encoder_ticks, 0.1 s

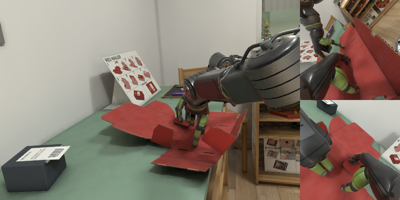R joints 27 20 -40 99 17 -72 37, 505 -80 818, -1 11 -99, 99 14 0, 76, tips 14 1 125, 25 92 125, 6 92 125, -10 41 66, -22 39 59. L joints 56 32 -83 88 -102 42 136, 469 38 796, 20 0 -98, -2 100 -1, 84, tips 14 3 124, 23 -101 124, 6 -92 125, -10 -41 60, -22 -40 55. Torso joints 451. Base. Camera 327 802 1132, 35 -90 -25, -94 -34 -10
2352,2280,1589,3176,2237,1229,2472,76,14,1,125,25,92,125,6,92,125,-10,41,66,-22,39,59,2689,2417,1108,3053,889,2525,3591,84,14,3,124,23,-101,124,6,-92,125,-10,-41,60,-22,-40,55,451,0,0,2048

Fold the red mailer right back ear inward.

2336,2318,1639,3243,2297,1197,2484,76,14,1,125,25,92,125,6,92,125,-10,41,65,-21,39,59,2678,2412,1100,3032,886,2518,3574,69,15,-4,125,23,-92,126,6,-92,125,-10,-41,61,-22,-40,55,450,0,0,2048
